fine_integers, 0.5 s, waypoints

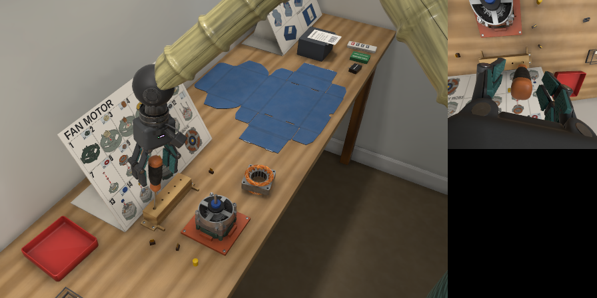R 784 -241 174, 4 10 -99, 37 92 11, 72. Camera 277 323 921, 36 -64 -68, -87 -50 0
78359,-24118,17413,5929,30630,1626,7201

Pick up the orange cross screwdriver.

78403,-24158,17578,4483,30796,1626,4603
